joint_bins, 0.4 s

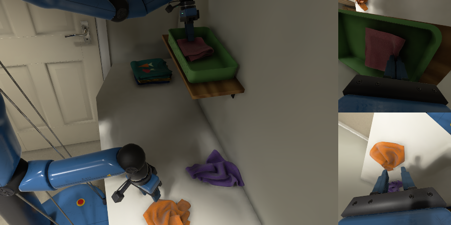R joints 9 -12 119 3 -92 -49, 410 -261 982, 26 0 -97, -62 77 -17, 36. L joints 18 60 47 28 -109 -9, 711 313 1210, 7 -44 -90, 2 90 -44, 7. Torso joints 842. Base. Camera 304 -658 1759, 24 68 -70, 96 -27 7

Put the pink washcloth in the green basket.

128 128 128 128 128 128 97 131 130 122 121 131 123 15 128 128 128 128
